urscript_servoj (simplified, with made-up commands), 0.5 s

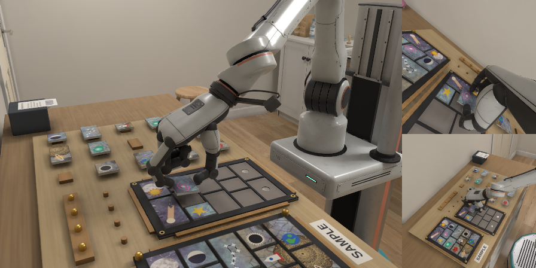R joints -26 10 108 -51 35 48, 650 216 49, 9 -4 -99, 99 -3 10, 24, tips 24 35 155, 24 98 157, 9 63 93, -14 59 83, -31 58 76. Torso joints 380. Base. Camera 910 821 442, -41 -82 -39, -89 45 0
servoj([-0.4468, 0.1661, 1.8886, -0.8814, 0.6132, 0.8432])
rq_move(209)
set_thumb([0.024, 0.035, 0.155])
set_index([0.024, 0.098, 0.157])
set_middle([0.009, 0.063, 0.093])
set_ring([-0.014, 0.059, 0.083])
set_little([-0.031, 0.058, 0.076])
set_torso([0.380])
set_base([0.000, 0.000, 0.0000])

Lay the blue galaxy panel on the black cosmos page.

servoj([-0.4639, 0.1757, 1.9136, -0.9284, 0.5968, 0.9157])
rq_move(238)
set_thumb([0.024, 0.040, 0.154])
set_index([0.024, 0.094, 0.155])
set_ring([-0.015, 0.060, 0.083])
set_little([-0.030, 0.058, 0.076])
set_base([0.000, 0.000, 0.0001])
